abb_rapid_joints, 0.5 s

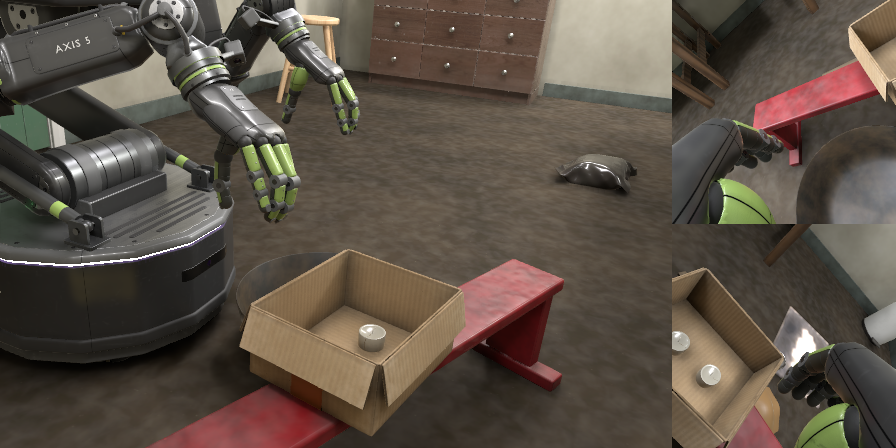R joints 22 37 -28 110 17 -80 32, 503 -257 430, 4 -13 -99, 100 -1 4, 60, tips 15 12 125, 21 86 126, 4 89 125, -12 90 122, -28 91 108. L joints 8 5 -25 126 -8 -97 23, 411 107 443, 0 0 -100, -100 0 0, 96, tips 15 12 123, 21 -106 124, 4 -106 125, -13 -107 122, -28 -104 102. Torso joints 18. Camera 849 -820 690, -35 85 -39, 91 41 6
T_ROB_R: MoveAbsJ [22.3,36.7,-28.3,109.8,16.7,-79.7,32.4], vmax, fine, tool0;
T_ROB_R: g_MoveTo 60.1;
T_ROB_R: Set_thumb [15.1,12.4,124.5];
T_ROB_R: Set_index [21.0,85.7,125.6];
T_ROB_R: Set_middle [4.0,89.2,125.4];
T_ROB_R: Set_ring [-12.5,89.6,121.7];
T_ROB_R: Set_little [-27.7,91.4,108.5];
T_ROB_L: MoveAbsJ [7.9,5.3,-24.6,125.6,-7.6,-96.8,23.2], vmax, fine, tool0;
T_ROB_L: g_MoveTo 96.0;
T_ROB_L: Set_thumb [15.0,12.0,123.1];
T_ROB_L: Set_index [21.1,-105.7,124.2];
T_ROB_L: Set_middle [4.0,-106.2,125.3];
T_ROB_L: Set_ring [-12.6,-106.9,121.5];
T_ROB_L: Set_little [-28.2,-104.4,102.2];
Set_torso [17.6];

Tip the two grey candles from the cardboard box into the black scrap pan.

T_ROB_R: MoveAbsJ [26.1,19.5,-43.6,94.5,-9.4,-79.5,39.4], vmax, fine, tool0;
T_ROB_R: g_MoveTo 69.0;
T_ROB_R: Set_thumb [15.0,4.6,124.5];
T_ROB_R: Set_index [21.0,89.1,125.7];
T_ROB_R: Set_middle [4.0,88.5,125.4];
T_ROB_R: Set_ring [-12.5,89.8,121.7];
T_ROB_R: Set_little [-27.7,90.4,108.5];
